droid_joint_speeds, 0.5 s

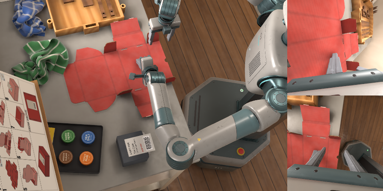R joints 102 29 -96 112 -81 86 -30, 534 -87 94, 0 -1 -100, -92 -39 0, 80. L joints 86 39 -100 113 -108 35 -76, 612 1 18, 27 -66 -70, 27 -64 72, 0. Torso joints 582. Base. Camera 672 849 1616, -6 -39 -92, -99 -11 11

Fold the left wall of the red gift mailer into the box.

[-0.13, 0.11, -0.10, -0.04, -0.17, -0.10, -0.19, 0.35, 0.04, 0.03, 0.03, 0.06, 0.03, 0.04, 0.02, 1.00, 0.000, 0.000, 0.000, 0.000]
